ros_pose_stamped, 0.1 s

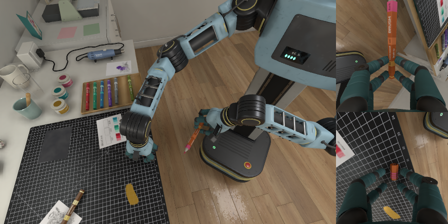R 567 -346 783, 3 -8 -100, -39 92 -8, 29, tips 19 -21 130, 19 24 130, -19 19 131, -19 -19 131. L 363 -207 828, -1 -53 -85, 1 -85 53, 7, tips 19 11 130, 19 -12 130, -19 -12 130, -19 11 130. Camera 691 -136 1378, -47 -32 -82, -54 84 -2
right_pose: {position: {x: 0.5670, y: -0.3458, z: 0.7833}, orientation: {x: -0.198, y: 0.979, z: -0.041, w: 0.009}}
right_gripper: {position: 0.0288}
right_thumb: {thumb_x: 0.0187, thumb_y: -0.0209, thumb_z: 0.1305}
right_index: {index_x: 0.0186, index_y: 0.0241, index_z: 0.1300}
right_middle: {middle_x: -0.0186, middle_y: 0.0189, middle_z: 0.1305}
right_ring: {ring_x: -0.0186, ring_y: -0.0190, ring_z: 0.1308}
left_pose: {position: {x: 0.3632, y: -0.2074, z: 0.8280}, orientation: {x: 0.961, y: 0.005, z: -0.005, w: 0.278}}
left_gripper: {position: 0.0072}
left_thumb: {thumb_x: 0.0186, thumb_y: 0.0113, thumb_z: 0.1297}
left_index: {index_x: 0.0186, index_y: -0.0122, index_z: 0.1304}
left_middle: {middle_x: -0.0186, middle_y: -0.0121, middle_z: 0.1304}
left_ring: {ring_x: -0.0186, ring_y: 0.0113, ring_z: 0.1301}

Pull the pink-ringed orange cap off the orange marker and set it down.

right_pose: {position: {x: 0.5657, y: -0.3439, z: 0.8068}, orientation: {x: -0.196, y: 0.980, z: -0.039, w: 0.009}}
right_gripper: {position: 0.0400}
right_thumb: {thumb_x: 0.0187, thumb_y: -0.0227, thumb_z: 0.1305}
right_index: {index_x: 0.0186, index_y: 0.0332, index_z: 0.1310}
right_middle: {middle_x: -0.0186, middle_y: 0.0219, middle_z: 0.1306}
right_ring: {ring_x: -0.0186, ring_y: -0.0224, ring_z: 0.1308}
left_pose: {position: {x: 0.3633, y: -0.2073, z: 0.8280}, orientation: {x: 0.961, y: 0.005, z: -0.005, w: 0.278}}
left_gripper: {position: 0.0000}
left_thumb: {thumb_x: 0.0186, thumb_y: -0.0148, thumb_z: 0.1146}
left_index: {index_x: 0.0186, index_y: 0.0296, index_z: 0.0950}
left_middle: {middle_x: -0.0186, middle_y: 0.0297, middle_z: 0.0951}
left_ring: {ring_x: -0.0186, ring_y: -0.0289, ring_z: 0.0990}
